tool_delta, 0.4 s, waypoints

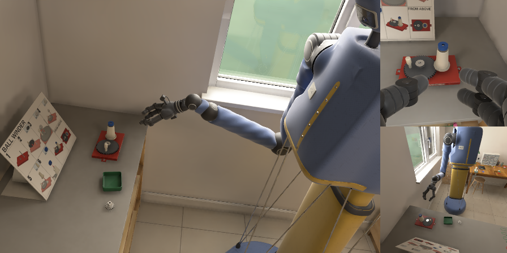R -71 1040 1374, -81 57 14, 17 0 99, 39, tips 0 -32 177, 15 30 178, -15 30 178. Base. Camera 1237, 9 61 79, 99 -14 0

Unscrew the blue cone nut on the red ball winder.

R526497557500460536501t500500500i500500500m500500500 B500500500
